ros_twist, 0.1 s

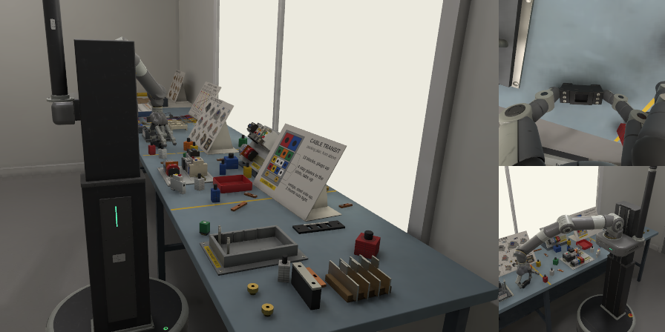R 681 -298 32, 0 0 -100, -93 -36 0, 75, tips 0 -51 175, 30 125 157, 0 47 178, -30 124 157. Base. Camera -1678 83 608, 89 -36 -29, -36 -93 3

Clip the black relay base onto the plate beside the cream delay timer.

twist: {linear: {x: 0.000, y: 0.000, z: 0.000}, angular: {x: 0.00, y: 0.00, z: 0.00}}
gripper: {position: 0.058}
thumb: {thumb_x: 0.000, thumb_y: 0.055, thumb_z: -0.005}
index: {index_x: 0.000, index_y: 0.000, index_z: 0.000}
middle: {middle_x: 0.000, middle_y: -0.094, middle_z: -0.015}
ring: {ring_x: 0.000, ring_y: -0.016, ring_z: 0.016}
cmd_vel: {linear: {x: 0.000, y: 0.000}, angular: {z: 0.00}}
